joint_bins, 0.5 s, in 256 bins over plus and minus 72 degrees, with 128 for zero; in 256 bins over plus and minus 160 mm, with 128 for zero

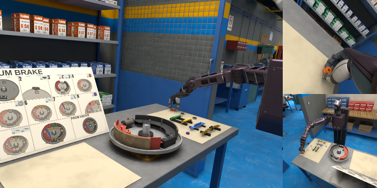R joints 89 40 -114 56 88 -33 24, 666 -295 16, 0 0 -100, 100 1 0, 13, tips 13 26 105, 20 51 105, 5 52 106, -8 33 51, -17 33 46. Torso joints 634. Base. Camera -62 797 378, 66 -72 -22, -72 -69 8

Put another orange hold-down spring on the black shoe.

131 130 128 131 127 125 130 0 128 128 128 128 128 128 128 128 128 127 129 127 128 129 127 128 128 128 128
